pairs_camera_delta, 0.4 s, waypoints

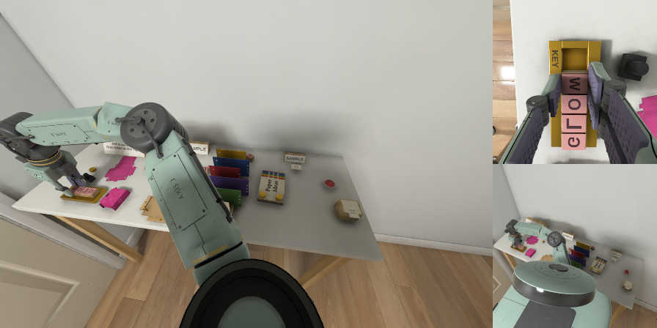R -598 82 568, -26 65 71, 12 -71 70, 27. Base. Camera 503, 0 -70 -71

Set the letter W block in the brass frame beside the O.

position x=+1 y=+2 z=+1 rotation rx=+0.0 ry=+0.4 rz=-0.3 grip=+10 | base forward=+0 left=+0 turn_left=+0.0
